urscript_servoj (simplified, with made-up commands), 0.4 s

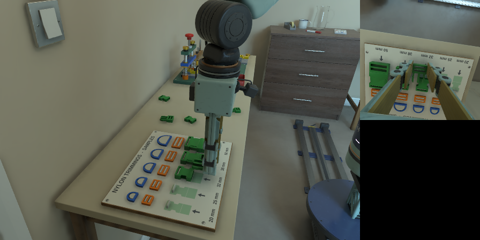R joints -43 46 85 -1 50 42, 681 593 62, 0 -1 -100, -2 100 -1, 40. Torso joints 20. Camera 606 1147 484, 24 -84 -48, -96 -28 1
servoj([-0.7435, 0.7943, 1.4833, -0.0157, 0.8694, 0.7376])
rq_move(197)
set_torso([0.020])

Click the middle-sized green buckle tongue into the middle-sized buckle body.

servoj([-0.7589, 0.8019, 1.4803, 0.0037, 0.8536, 0.7429])
rq_move(209)
